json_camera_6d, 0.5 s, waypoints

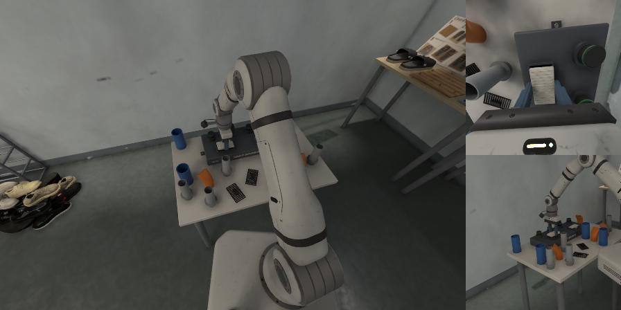R -39 -55 888, 0 62 78, -27 -75 60, 43. Base. Camera 753, 0 -62 -79
{"arm": {"position": [-0.039, -0.055, 0.888], "rotation": [-0.962, 0.214, -0.173, -0.274, -0.754, 0.597], "gripper": 0.043}, "base": [0.000, 0.000, 0.000]}

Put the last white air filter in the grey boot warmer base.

{"arm": {"position": [-0.039, -0.049, 0.895], "rotation": [-0.962, 0.214, -0.172, -0.274, -0.754, 0.597], "gripper": 0.033}, "base": [0.000, 0.000, 0.000]}
